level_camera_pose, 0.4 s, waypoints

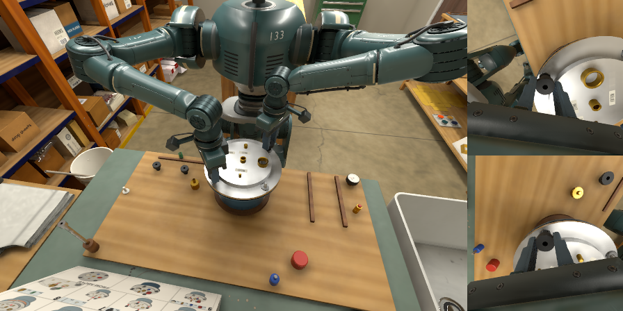R -63 486 376, 0 100 0, -38 0 92, 28. L 110 484 498, 0 100 0, -66 0 -75, 29. Base. Camera 676, -1 74 68, 100 1 0
R484622344500600500462500592028 L527621374500600500434500425029 B500500500

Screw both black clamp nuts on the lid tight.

R484622344500600500421500561043 L527621374500600500400500505025
